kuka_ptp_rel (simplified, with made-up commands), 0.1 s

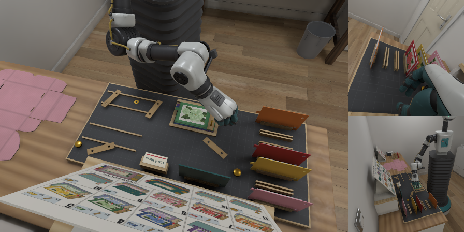R joints 10 28 102 32 -66 8, 514 -347 114, 10 14 -99, 99 0 10, 18, tips 15 30 125, 24 64 126, 6 64 126, -10 41 66, -22 39 60. Torso joints 428. Base. Camera 621 -739 725, -34 41 -85, 80 60 -3

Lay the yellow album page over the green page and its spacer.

PTP_REL {A1 1.08, A2 -1.12, A3 -1.28, A4 -2.94, A5 0.43, A6 3.73}
GRIP(18.6)
